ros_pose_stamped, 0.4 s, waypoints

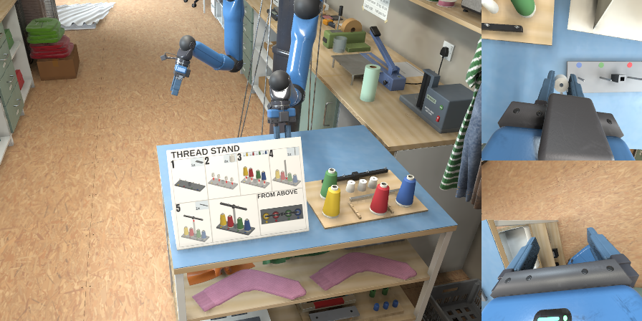R 430 -246 953, 41 -2 -91, -58 -78 -24, 94. L 507 453 992, 25 34 -91, 79 -61 -1, 28. Base. Camera 1669 1296 1836, -62 -56 -54, -68 74 2
right_pose: {position: {x: 0.4299, y: -0.2460, z: 0.9528}, orientation: {x: -0.922, y: 0.327, z: -0.201, w: 0.060}}
right_gripper: {position: 0.0940}
left_pose: {position: {x: 0.5066, y: 0.4528, z: 0.9925}, orientation: {x: -0.876, y: -0.431, z: -0.194, w: 0.099}}
left_gripper: {position: 0.0283}
base: {forward: 0.0000, left: 0.0000, turn_left: 0.000}

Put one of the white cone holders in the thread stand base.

right_pose: {position: {x: 0.4299, y: -0.2459, z: 0.9528}, orientation: {x: -0.922, y: 0.326, z: -0.201, w: 0.060}}
left_pose: {position: {x: 0.5585, y: 0.4171, z: 0.9739}, orientation: {x: -0.902, y: -0.374, z: -0.200, w: 0.082}}
left_gripper: {position: 0.0000}
base: {forward: 0.0000, left: 0.0002, turn_left: 0.000}
